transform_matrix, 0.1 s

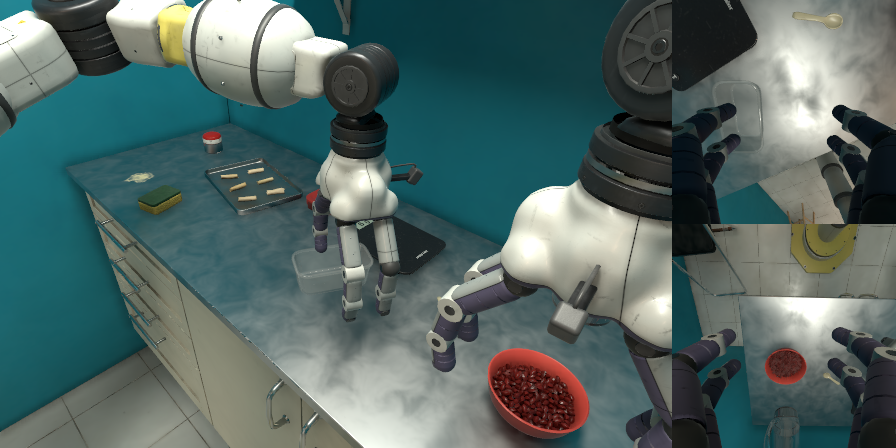R 565 -355 204, 0 0 -100, 0 100 0, 160, tips 29 -93 235, 29 93 234, -29 93 234, -29 -93 235. L 671 -13 101, 0 0 -100, -53 -85 0, 160, tips 29 93 234, 29 -93 235, -29 -93 235, -29 93 234. Camera 223 -358 577, 63 54 -55, 66 -75 3
right matrix: -1.000 0.001 0.000 0.565 0.001 1.000 0.001 -0.355 0.000 0.001 -1.000 0.204; gripper: 0.160; thumb: 0.029 -0.093 0.235; index: 0.029 0.093 0.234; middle: -0.029 0.093 0.234; ring: -0.029 -0.093 0.235
left matrix: 0.845 -0.535 -0.003 0.671 -0.535 -0.845 0.000 -0.013 -0.002 0.002 -1.000 0.101; gripper: 0.160; thumb: 0.029 0.093 0.234; index: 0.029 -0.093 0.235; middle: -0.029 -0.093 0.235; ring: -0.029 0.093 0.234

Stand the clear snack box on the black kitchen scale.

right gripper: 0.159; thumb: 0.029 -0.091 0.235; index: 0.029 0.092 0.234; middle: -0.029 0.092 0.234; ring: -0.029 -0.091 0.235
left matrix: 0.845 -0.535 -0.003 0.673 -0.535 -0.845 0.000 -0.008 -0.002 0.002 -1.000 0.101; gripper: 0.161; ring: -0.029 0.093 0.235
